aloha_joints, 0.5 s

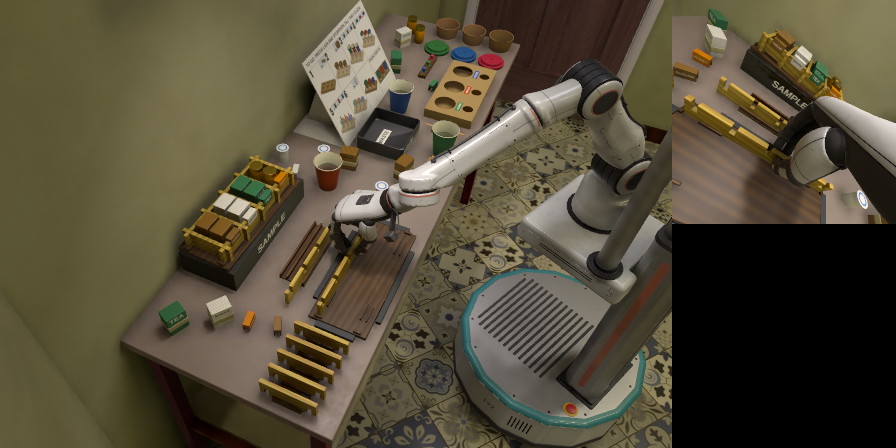R joints -71 31 87 -56 48 62, 375 644 62, 2 1 -100, 91 42 3, 14, tips 21 49 177, 33 85 178, 9 84 178, -14 58 89, -31 56 81. Torso joints 460. Base. Camera -298 1282 1188, 50 -44 -75, -64 -77 1
[-1.236, 0.546, 1.523, -0.972, 0.834, 1.082, 0.11, 0.021, 0.049, 0.177, 0.033, 0.085, 0.178, 0.009, 0.084, 0.178, -0.014, 0.058, 0.089, -0.031, 0.056, 0.081, 0.460, 0.000, 0.000, 0.000]

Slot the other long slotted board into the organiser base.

[-1.152, 0.682, 1.240, -0.840, 0.930, 0.806, 0.14, 0.021, 0.046, 0.177, 0.034, 0.087, 0.178, 0.009, 0.087, 0.178, -0.014, 0.058, 0.093, -0.030, 0.055, 0.084, 0.461, 0.000, 0.000, 0.000]
